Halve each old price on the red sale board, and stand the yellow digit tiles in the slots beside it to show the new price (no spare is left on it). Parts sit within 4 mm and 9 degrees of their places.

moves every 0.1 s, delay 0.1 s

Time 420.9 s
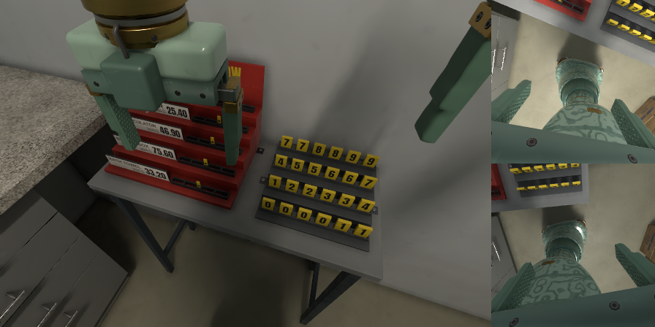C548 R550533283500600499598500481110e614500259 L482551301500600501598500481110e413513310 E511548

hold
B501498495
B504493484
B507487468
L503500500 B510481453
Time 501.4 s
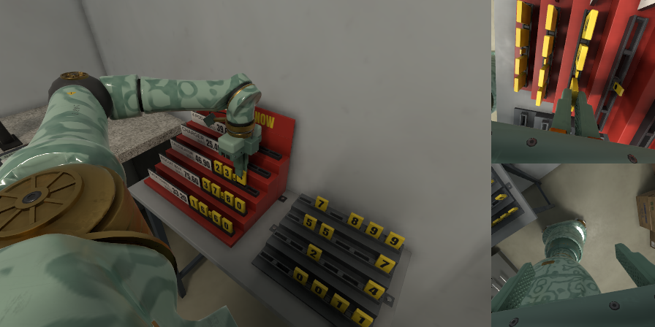C538 R572536232500600499556500417110e601503169 L496607375499600501563500578007e430543349 E556538

L500504500
L499508500
L499510500
L500509500
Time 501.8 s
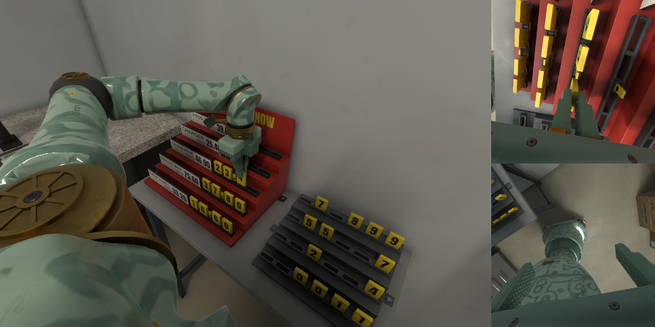C538 R572536232500600499556500417110e601503169 L496609375499600501563500578007e430544349 E556538

L500505500
hold
hold
L500500499500499500515
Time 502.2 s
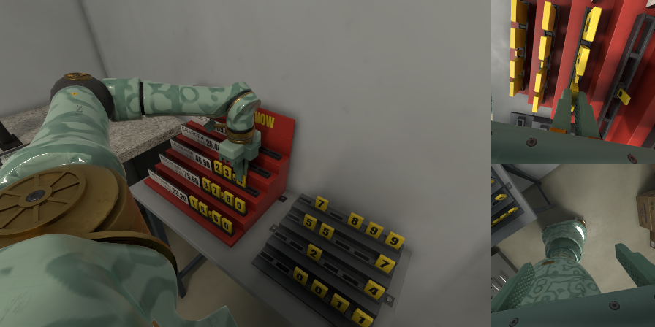C538 R572536232500600499556500417110e601503169 L496612375499600501563500578007e431544349 E556538

hold
hold
hold
L500498500
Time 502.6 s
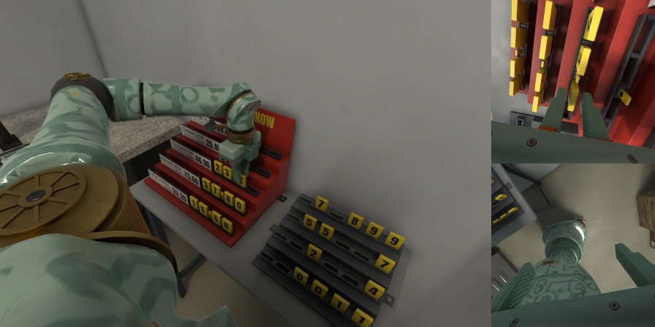C538 R572536232500600499556500417110e601503169 L496612375499600501562500578022e431544349 E556538

L500491500
L500481499
L504471496
L511466493
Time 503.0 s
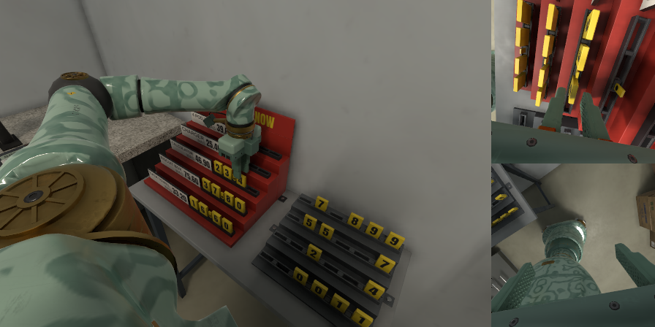C538 R572536232500600499556500417110e601503169 L496606375499600501562500578022e430544349 E556538

L524474484500501501500
L536488476
L541497473e532493513
L541501473e535491512
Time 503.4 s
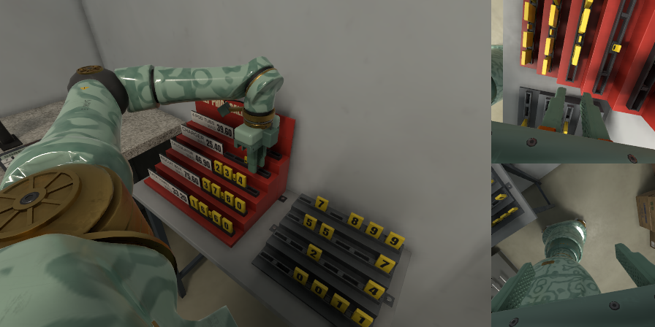C538 R572536232500600499556500417110e601503169 L508598368499600501563500578022e437542352 E556538

L541502473
L542503473
L541505473
L539510474
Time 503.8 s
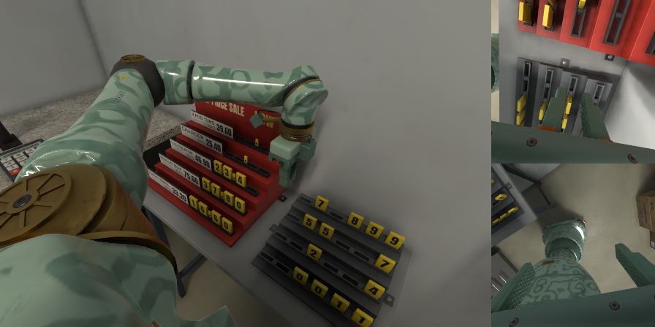C538 R572536232500600499556500417110e601503169 L527598356498600502563500578022e453539356 E556538

L532522478
L524534484
L513541491
L505539497
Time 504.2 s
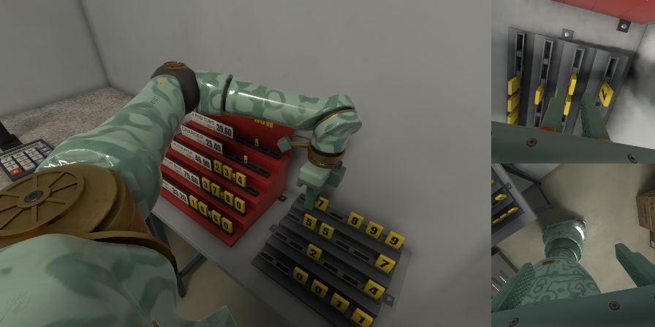C538 R572536232500600499556500417110e601503169 L539609348498600502563500578022e469542357 E556538

L500530500
L499520500500499499500
L499510500
hold
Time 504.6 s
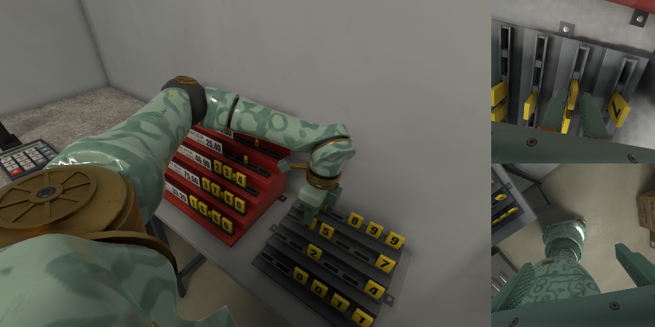C538 R572536232500600499556500417110e601503169 L540621348499600501562500578022e472548357 E556538

hold
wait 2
L500499500500500500478
hold
hold
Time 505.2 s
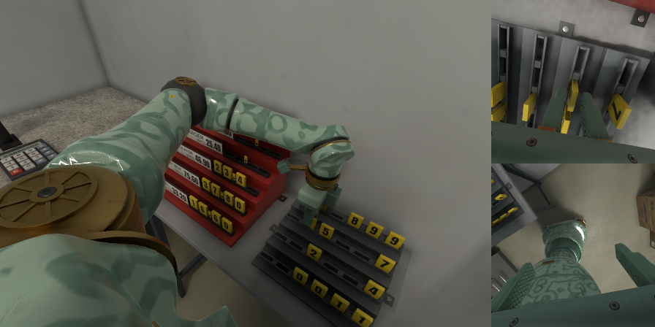C538 R572536232500600499556500417110e601503169 L540621348499600502562499578018e471548357 E556538

hold
L499498499
L499491499
L499482500
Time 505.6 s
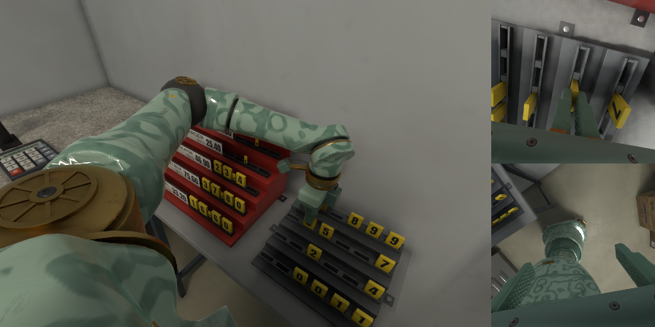C538 R572536232500600499556500417110e601503169 L540621348499600502562499578007e471548357 E556538

L495471503
L489464507
L480466512
L472473517
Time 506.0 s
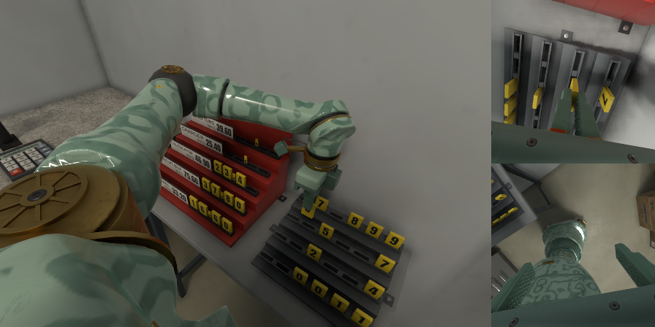C538 R572536232500600499556500417110e601503169 L537608350500600502562499578007e467543357 E556538

L466481520
L464485521
L464487521
L465487522500501501500
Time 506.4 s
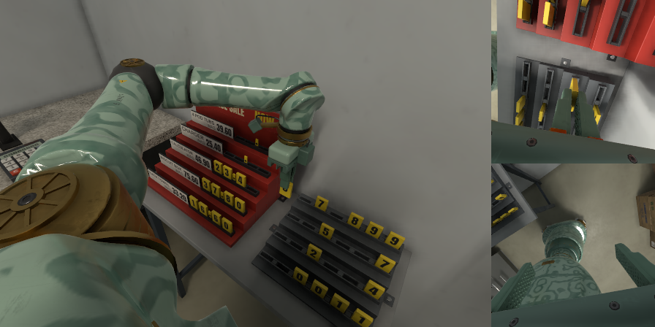C538 R572536232500600499556500417110e601503169 L522600358500600501562499578007e453540356 E556538

L464490522
L465496522
L472511517
L482524511
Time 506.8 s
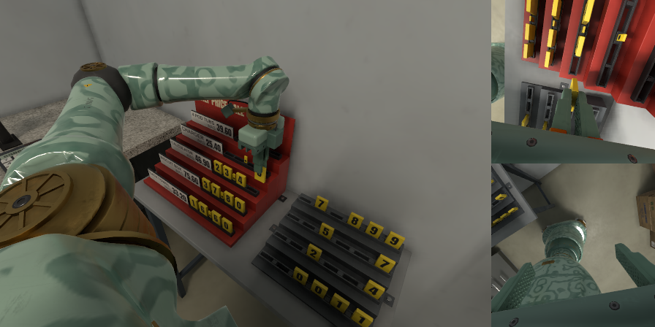C538 R572536232500600499556500417110e601503169 L507597367499600501563500578007e439541352 E556538

L491525506
L497519502
L500510500
L500503499500500499500
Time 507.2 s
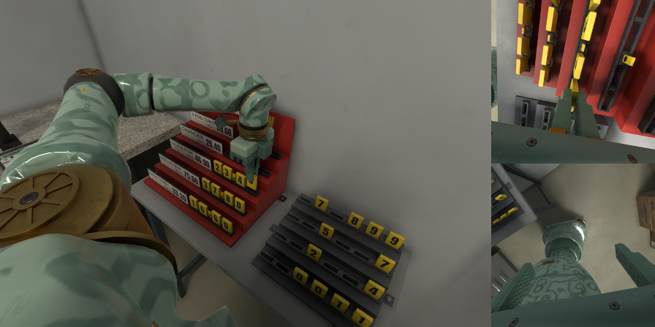C538 R572536232500600499556500417110e601503169 L503607369498600501563500578007e435543351 E556538

hold
hold
L500503500
L500507500
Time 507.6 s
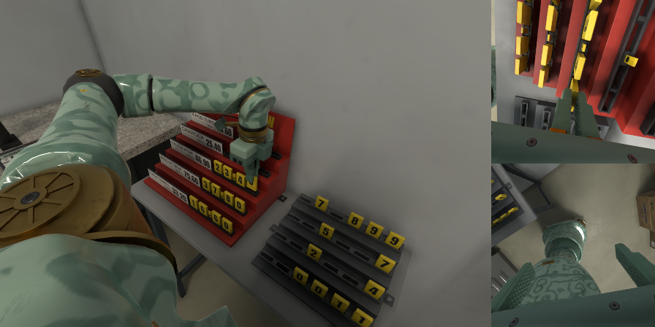C538 R572536232500600499556500417110e601503169 L503607369499600501563500578007e435543351 E556538

L500510500
L500509500
L500505499
hold
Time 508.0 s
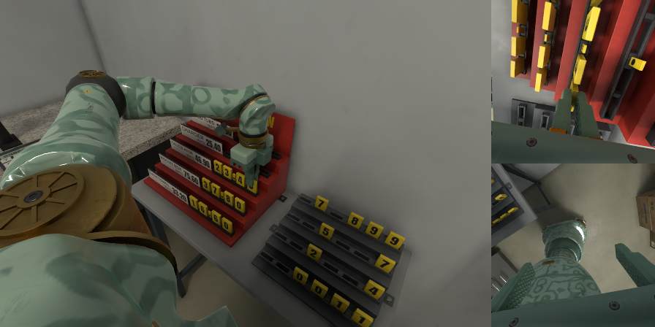C538 R572536232500600499556500417110e601503169 L504611370499600501563500578007e435544351 E556538

hold
L499500500
L499500500501500500515
hold
hold
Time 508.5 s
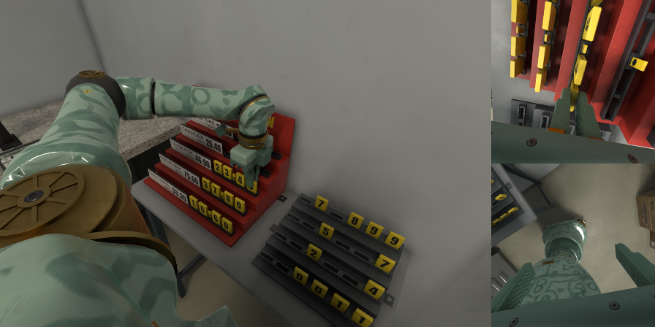C538 R572536232500600499556500417110e601503169 L503611369499600501563499578023e435544351 E556538

hold
L500498500
L500491500
L500481499
L503471494
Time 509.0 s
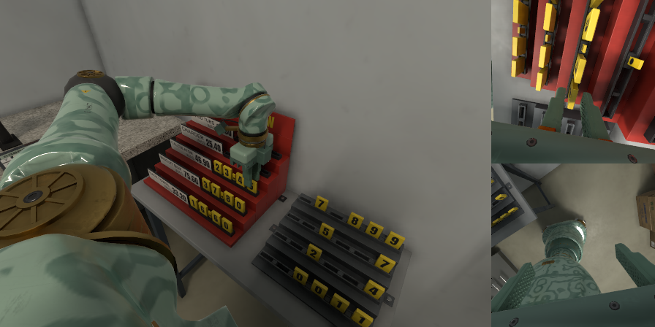C538 R572536232500600499556500417110e601503169 L503609369499600502563499578022e435543351 E556538

L508467486
L517478473
L525492462e519494508
L528502456e526494509
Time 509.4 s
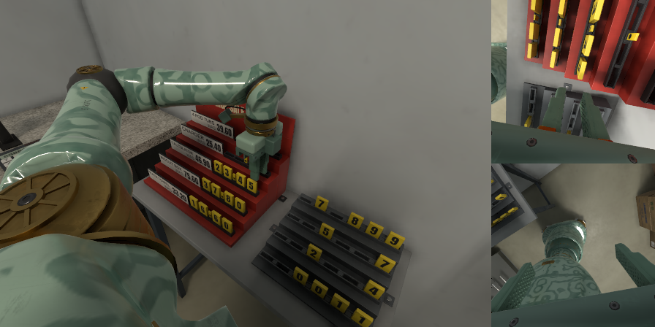C538 R572536232500600499556500417110e601503169 L509598361500600502563499578022e437542352 E556538

L529505455e533496509
L529507454499500500500e537498509
L529508454e540499508
L529507455
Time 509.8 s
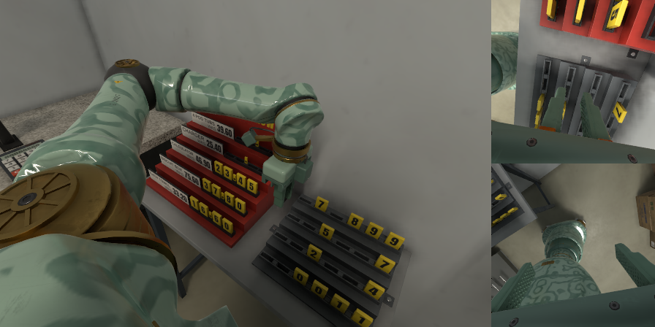C538 R572536232500600499556500417110e601503169 L522601342499600502563499578022e451540356 E556538

L529507455
L529507455
L529507454
L529510455
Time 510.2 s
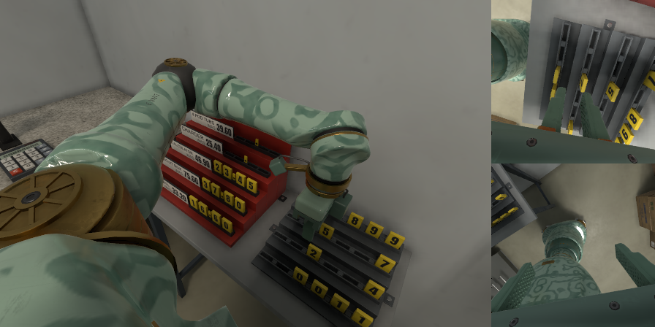C538 R572535232500600499556500417110e601503169 L535603323499600502563499578022e470540357 E556538

L527515457499500500500
L523527464
L517538472
L510542485
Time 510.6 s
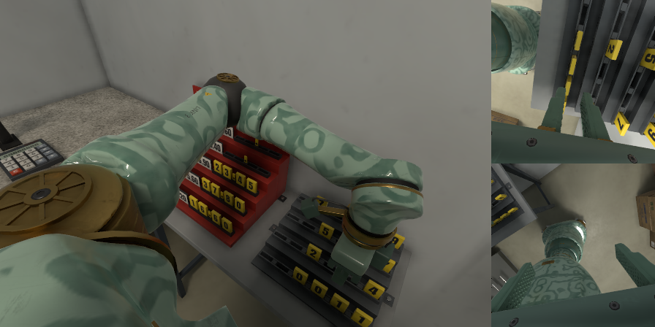C538 R572536232500600499556500417110e600503169 L546613306499600502563499578022e491545353 E556538

L504539495
L501530499
L500520500
L499510500
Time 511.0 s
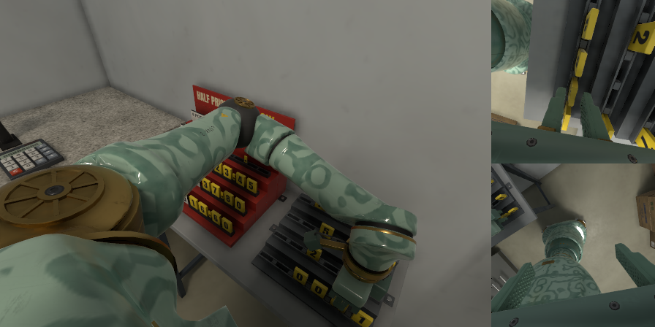C538 R572536232500600499556500417110e601503169 L548627303499600501563499578022e497555350 E556538

L500503500
hold
hold
L499499500500500500478
hold
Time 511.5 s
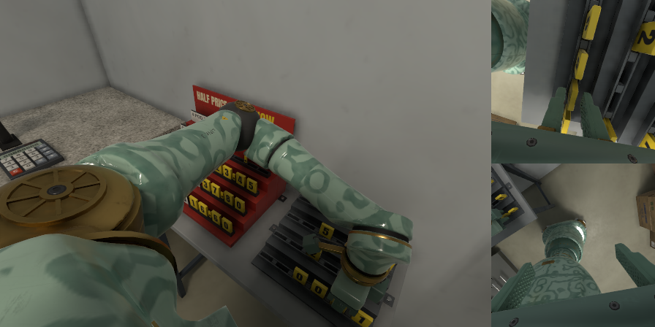C538 R572536232500600499556500417110e601503169 L548629304500600501563499578022e497557350 E556538

hold
L500500500
L500499500
L500491500
L499481500
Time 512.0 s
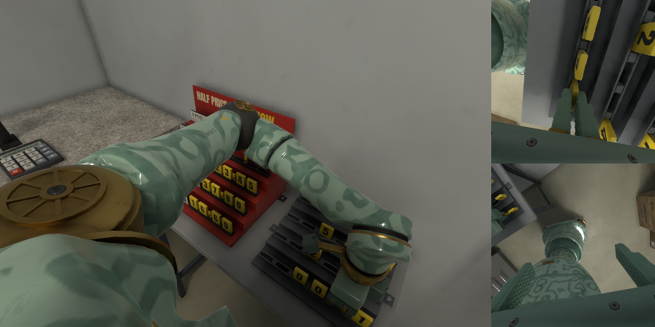C538 R572536232500600499556500417110e601503169 L547629304499600501563499578007e496556350 E556538

L498469501
L496459504
L491457514
L485461524
